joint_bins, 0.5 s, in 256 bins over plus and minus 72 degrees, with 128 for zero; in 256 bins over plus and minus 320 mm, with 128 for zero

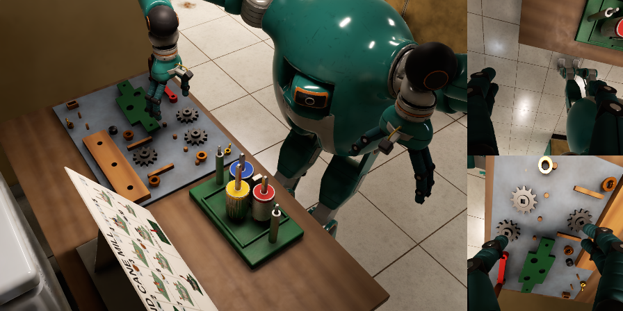R joints 99 88 -67 128 102 -87 55, 393 -248 159, 2 2 -100, 99 17 2, 102, tips 0 -60 146, 12 59 147, -12 59 147. L joints -2 114 55 118 -55 104 -42, 323 332 306, 0 0 -100, 0 -100 0, 126, tips 0 75 145, 12 -74 147, -12 -74 147. Torso joints 426. Base. Camera 926 521 928, -49 -48 -73, -72 70 2

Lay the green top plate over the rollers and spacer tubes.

107 153 122 121 122 146 116 207 128 128 128 128 128 128 128 128 128 128 128 128 128 128 128 128 255 128 128 128 128 128 128 128 128 128 128 128 128 128
